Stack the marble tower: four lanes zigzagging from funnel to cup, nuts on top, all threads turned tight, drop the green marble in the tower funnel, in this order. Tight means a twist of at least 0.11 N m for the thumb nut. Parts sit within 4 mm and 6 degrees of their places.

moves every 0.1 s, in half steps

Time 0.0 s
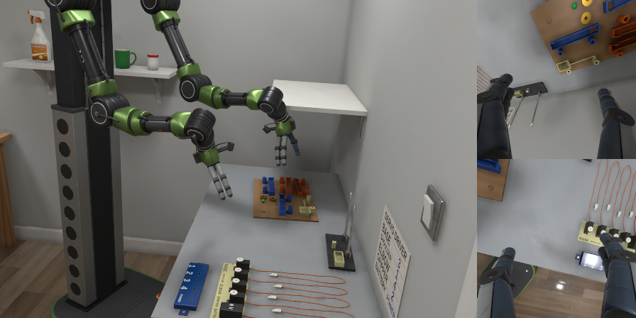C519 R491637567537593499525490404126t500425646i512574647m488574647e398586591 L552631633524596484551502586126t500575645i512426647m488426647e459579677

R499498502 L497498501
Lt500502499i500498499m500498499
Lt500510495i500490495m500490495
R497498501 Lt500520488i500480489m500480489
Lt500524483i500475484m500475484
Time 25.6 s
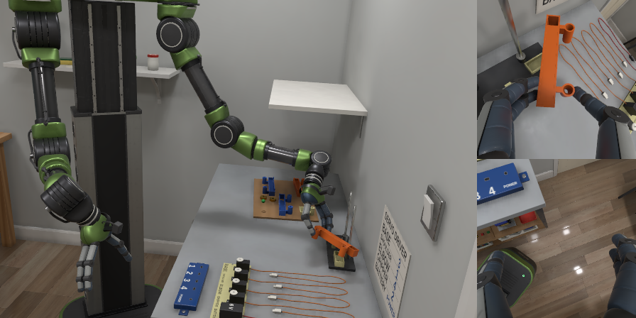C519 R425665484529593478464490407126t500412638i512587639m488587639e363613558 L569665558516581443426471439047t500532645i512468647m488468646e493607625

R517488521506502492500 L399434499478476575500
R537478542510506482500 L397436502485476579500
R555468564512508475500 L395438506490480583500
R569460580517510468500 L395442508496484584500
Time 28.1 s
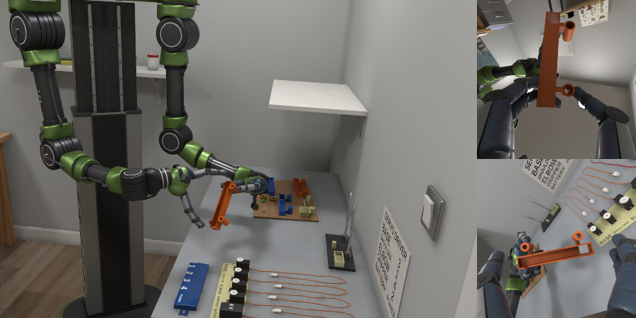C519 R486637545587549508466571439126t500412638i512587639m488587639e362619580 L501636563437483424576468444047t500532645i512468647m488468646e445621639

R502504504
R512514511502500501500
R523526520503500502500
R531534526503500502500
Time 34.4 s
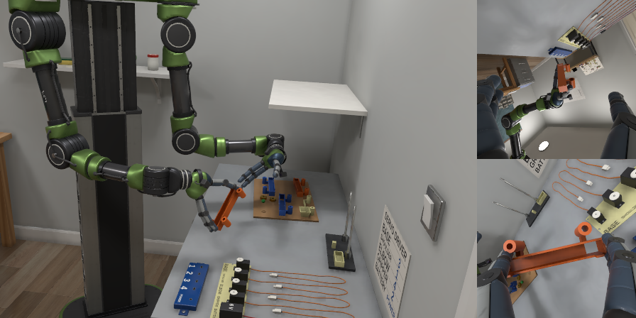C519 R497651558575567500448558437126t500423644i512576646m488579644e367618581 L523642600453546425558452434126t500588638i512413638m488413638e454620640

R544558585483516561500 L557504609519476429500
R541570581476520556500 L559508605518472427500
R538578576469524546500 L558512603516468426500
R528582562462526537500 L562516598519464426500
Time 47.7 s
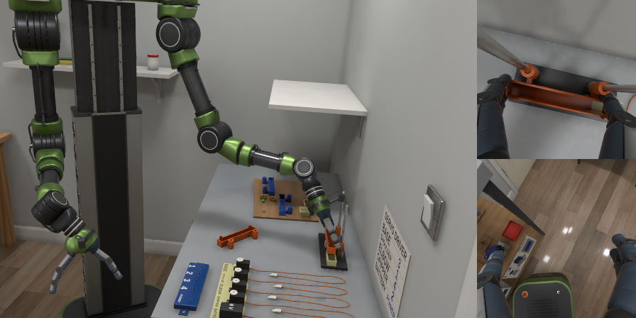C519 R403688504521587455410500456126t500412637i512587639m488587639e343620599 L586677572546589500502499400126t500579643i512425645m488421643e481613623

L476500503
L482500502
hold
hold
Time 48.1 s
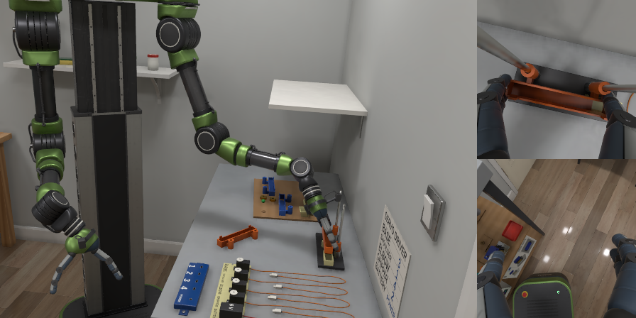C519 R403688504521587455410500456126t500412637i512587639m488587639e343620599 L584677572546589500502499400126t500579643i512425645m488421643e479614624

hold
L493498503t500489504i500508502m500509503
L499496502500500500500t500501500i500500501m500500501
L499496502t500502499i500498500m500498499
L499492502t500502498i500497499m500497498
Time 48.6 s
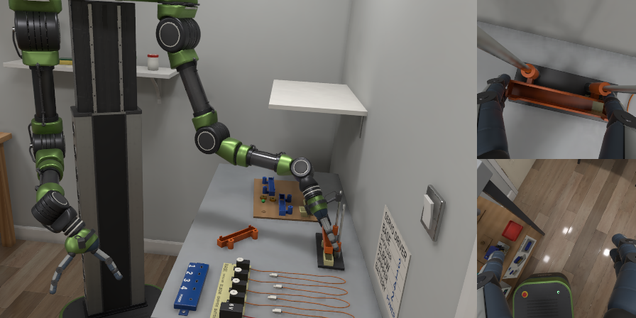C519 R403688504521587455410500456126t500412637i512587639m488587639e343620599 L584677572546589500502499400126t500581642i512423645m488419643e480613624

L499476502t500503497i500497498m500497497
L493458503t500507495i500491494m500493495
L475446512501502491500t500508495i500490493m500495497
L452448525505502482500t500504498i500492495m500497499
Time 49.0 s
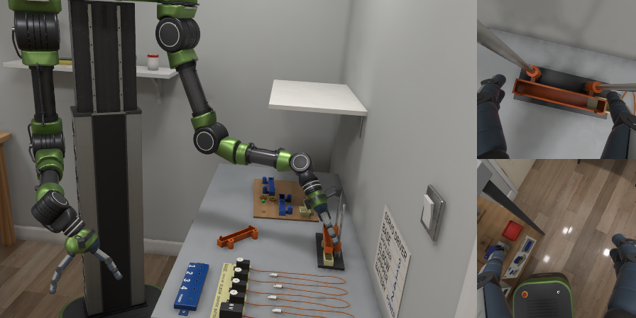C519 R403688504521587455410500456126t500412637i512587639m488587639e343620599 L583671573547588500502499400126t500587638i512416641m488414639e477614625

L430458549508502474500i500497498
L422466575509502470500
L430476600508500474500
L447484617505500482500
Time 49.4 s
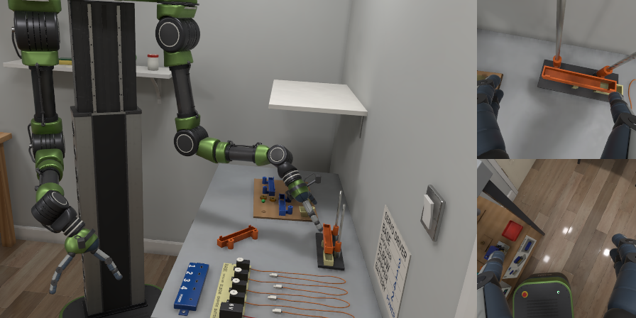C519 R403688504522587455410500456126t500412637i512587639m488587639e343620599 L571665584561579503501504400126t500588637i512413639m488413639e458620634

L463490625
L474496627501498498500
L476498628499496504500
L476500628499496509500
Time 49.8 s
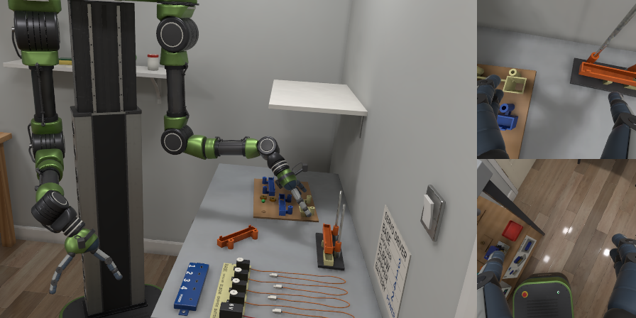C519 R403688504522587455410500456126t500412637i512587639m488587639e343620599 L566664604563577504501504400126t500588637i512413639m488413639e446621638

L471500628497494512500
L469502627495494514500
L465504626496494517500
L463506625496494517500
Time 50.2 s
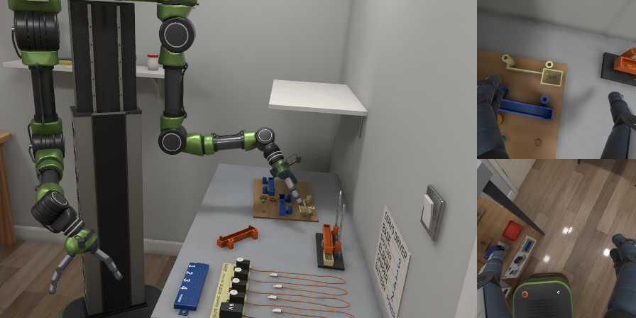C519 R403688504522587455410500456126t500412637i512587639m488587639e343620599 L561664629556583503504501400126t500588637i512413639m488413639e443621638

L462510617495494518500
L464514603495496518500
L473530569
L485542536500498507500
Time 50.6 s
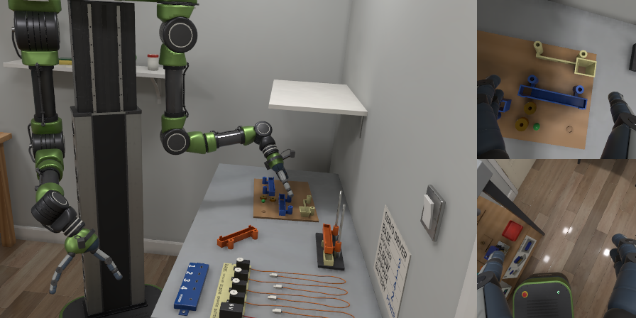C519 R403688504522587455410500456126t500412637i512587639m488587639e343620599 L555667647548588502506499400126t500588637i512413639m488413639e444621638

L493538510
L499522502
hold
L499502502
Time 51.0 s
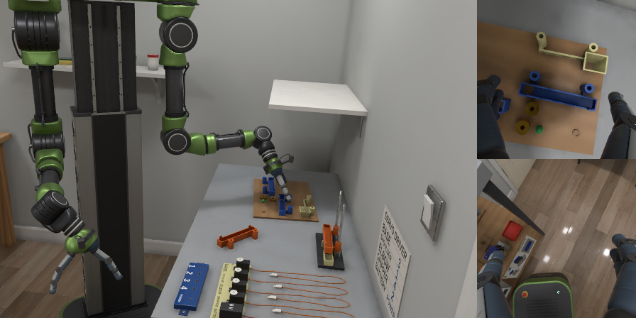C519 R403688504522587455410500456126t500412637i512587639m488587639e343620599 L554672648547588502507499400126t500588637i512413639m488413639e445621638

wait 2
L497500501
hold
L498502499
hold
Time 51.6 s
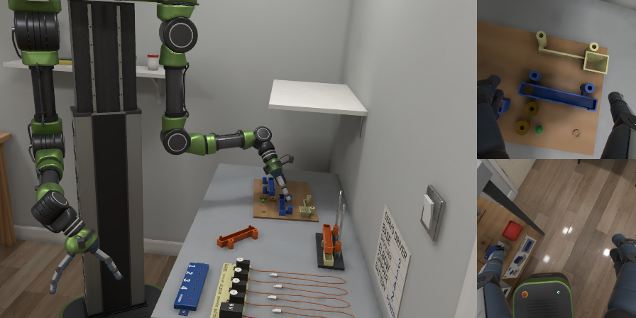C519 R403688504522587455410500456126t500412637i512587639m488587639e343620599 L554673648547588502507499400126t500588637i512413639m488413639e445621638

hold
hold
L499512502
L500528500
L500544500
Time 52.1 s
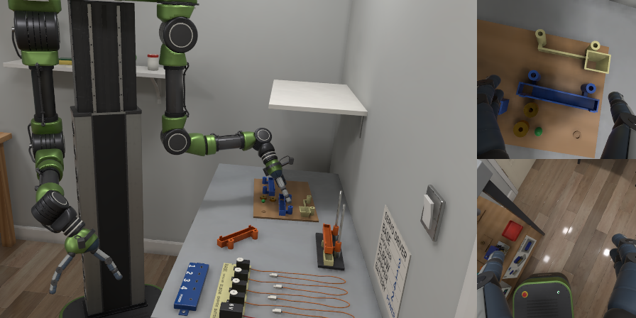C519 R403688504522587455410500456126t500412637i512587639m488587639e343620599 L554675648547588502507499400126t500588637i512413639m488413639e445621638

L500550500
L500544500
L499534502
hold
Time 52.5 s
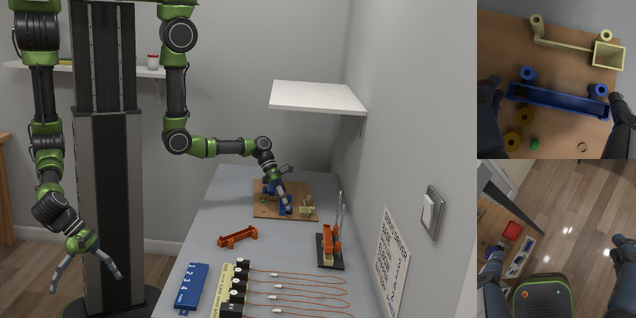C519 R403688504522587455410500456126t500412637i512587639m488587639e343620599 L554683648547588502507499400126t500588637i512413639m488413639e446621638

hold
L497500501
hold
hold
Lt500492505i500509506m500510506
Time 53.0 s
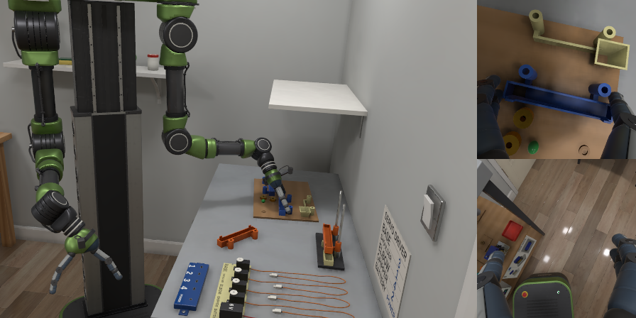C519 R403688504522587455410500456126t500412637i512587639m488587639e343620599 L554684648547588502507499400126t500588637i512413639m488413639e446621638

Lt500489508i500513508m500514508
Lt500489507i500513507m500514507
Lt500498501i500503501m500503501
Lt500491503i500505501m500508503
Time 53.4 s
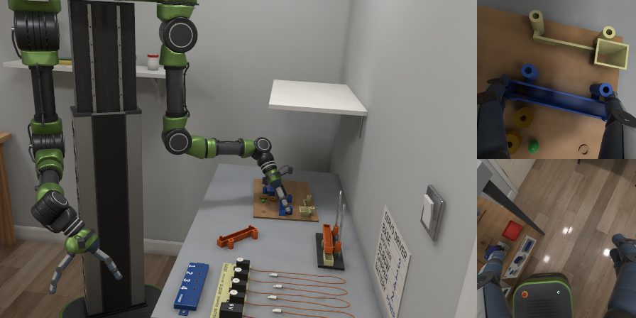C519 R403688504522587455410500456126t500412637i512587639m488587639e343620599 L554684648547588502507499400126t500583641i512423645m488420643e446621638

Lt500482506i500511503m500515505
L500490500t500478507i500514504m500518506
L499472502t500477508i500517506m500521508
L500448493t500477508i500518506m500522508
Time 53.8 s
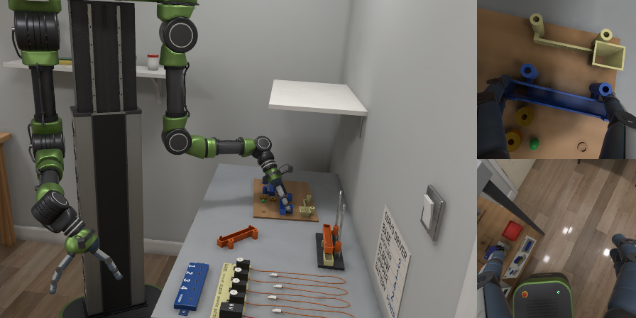C519 R403688504521587455410500456126t500412637i512587639m488587639e343620599 L554682648547588502507499400126t500580642i512425645m488421643e446621638

L500426478499498494500
L503416453500496490500m500521507
L503416427500494486500
L507420411498494484500
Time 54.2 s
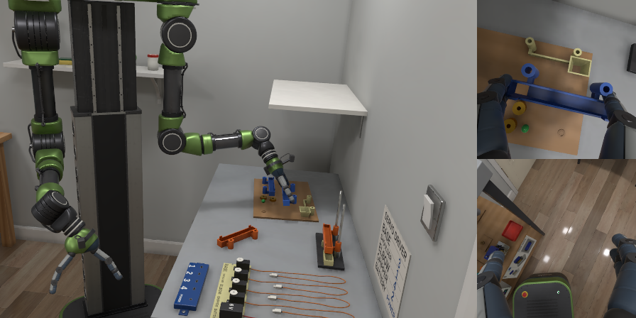C519 R403688504521587455410500456126t500412637i512587639m488587639e343620599 L555667639552585504509499400126t500580642i512426646m488422644e441621637

L509424402498494482500
L511422401496494481500
L514420405496494481500
L520414410498496482500
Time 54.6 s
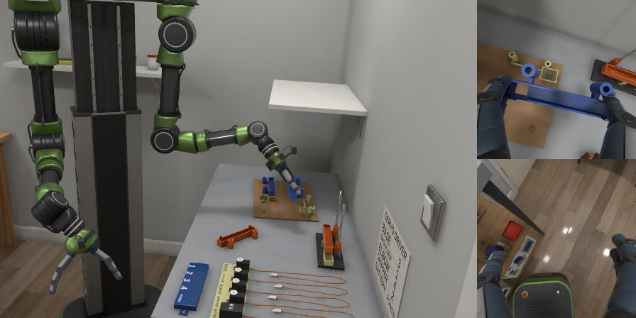C519 R403688504521587455410500456126t500412637i512587639m488587639e343620599 L558654621561579505513497401126t500580642i512426646m488422644e436620638

L527412417498498484500
L538412419
L547416421498504499500
L553426415499508509500
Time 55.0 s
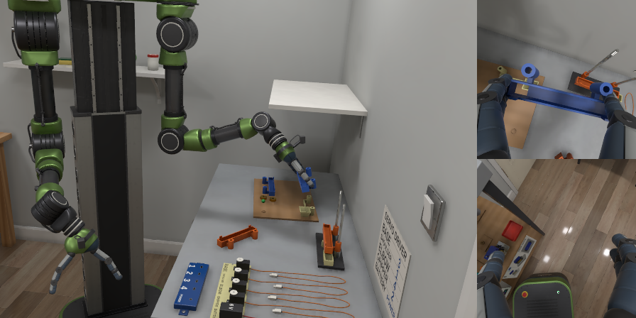C519 R403688504522587455410500456126t500412637i512587639m488587639e343620599 L565639607564577505513496401126t500580642i512426646m488422644e444621639

L555436409500510514500
L551446400501512520500
L546452393501512520500
L541458393501512520500m500519506
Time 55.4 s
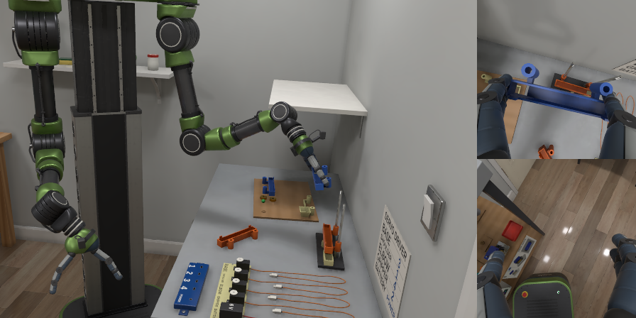C519 R403688504521587455410500456126t500412637i512587639m488587639e343620599 L574630588555583502506498400126t500580642i512426646m488422644e465619632

L536462394501510520500
L525480413500508517500
L514506447500506510500
L504524476
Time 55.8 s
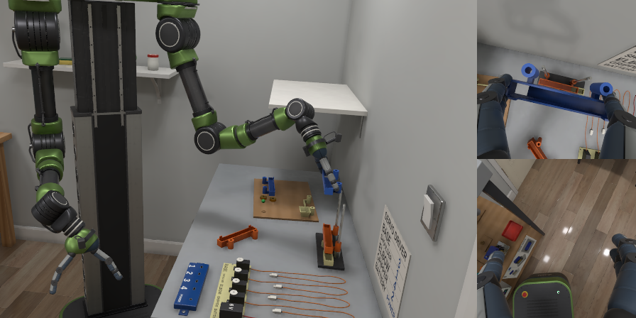C519 R403689504521587455410500456126t500412637i512587639m488587639e343620599 L579628574547588500502499400126t500580642i512426646m488422644e479614624

L499522494
L497512501
hold
L497502501
